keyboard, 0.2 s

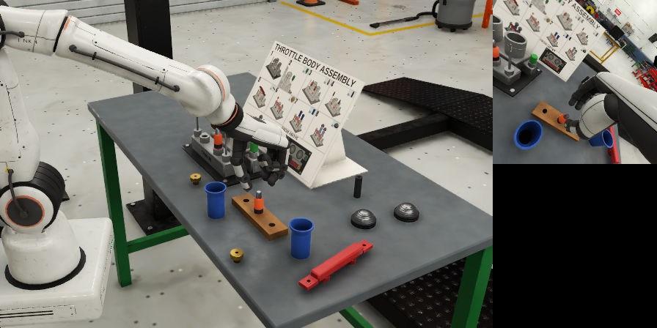R 26 656 1137, 3 100 2, 86 -3 51, 36, tips 21 38 176, 33 95 178, 9 95 178, -14 57 94, -31 55 85. Base. Camera 764, 0 48 88, 100 0 0

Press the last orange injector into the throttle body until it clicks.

> f5 s1
